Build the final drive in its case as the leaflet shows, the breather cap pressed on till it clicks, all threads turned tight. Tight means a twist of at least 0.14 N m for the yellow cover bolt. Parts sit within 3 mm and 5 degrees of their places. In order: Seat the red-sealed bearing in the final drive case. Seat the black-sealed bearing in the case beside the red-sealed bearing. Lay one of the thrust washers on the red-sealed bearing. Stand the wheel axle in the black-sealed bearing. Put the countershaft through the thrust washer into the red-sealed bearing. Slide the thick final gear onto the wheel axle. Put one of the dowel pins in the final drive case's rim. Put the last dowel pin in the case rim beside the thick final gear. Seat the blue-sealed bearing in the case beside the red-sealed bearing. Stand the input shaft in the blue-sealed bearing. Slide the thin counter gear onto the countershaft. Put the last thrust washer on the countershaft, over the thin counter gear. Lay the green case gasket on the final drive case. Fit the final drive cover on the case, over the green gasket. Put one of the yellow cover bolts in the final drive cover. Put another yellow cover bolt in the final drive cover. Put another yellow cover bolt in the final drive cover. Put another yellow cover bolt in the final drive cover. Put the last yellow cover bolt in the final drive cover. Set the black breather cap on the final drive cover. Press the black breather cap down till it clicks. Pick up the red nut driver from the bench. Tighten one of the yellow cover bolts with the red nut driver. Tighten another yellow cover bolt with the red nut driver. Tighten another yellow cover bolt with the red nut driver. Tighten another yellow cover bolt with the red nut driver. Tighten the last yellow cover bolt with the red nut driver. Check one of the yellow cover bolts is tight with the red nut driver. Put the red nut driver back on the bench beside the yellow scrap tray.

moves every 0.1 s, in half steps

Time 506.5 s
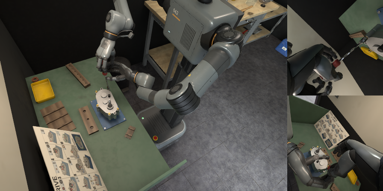C555 R472666406500600500453500412056t517511623i527583624m506583624r487540566e479608518 L472683407402500478521485403053t517488624i527419624m506419624r484418621e548621330

R492500505498500498500
R485502509494500494500
R481504513493500491500
R479504514495500492500
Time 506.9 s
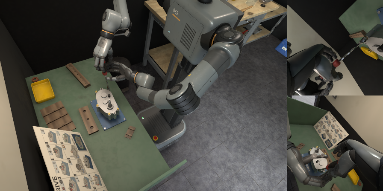C555 R469666408505600497453499412056t517511623i527583624m506583624r487540566e480606521 L472683407402500478521485403053t517488624i527419624m506419624r484418621e548621330

R477502514495500492500
R479502512492500493500
R483502511494500496500
R487500509496500496500
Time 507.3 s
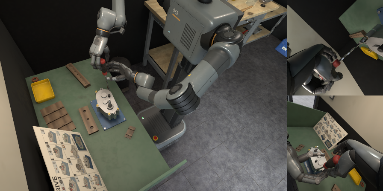C555 R465667410509599493453498412056t517511623i527583624m506583624r487540566e483603524 L472683407402500478521485403053t517488624i527419624m506419624r484418621e548621330

hold
hold
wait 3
R500502500
R500504500
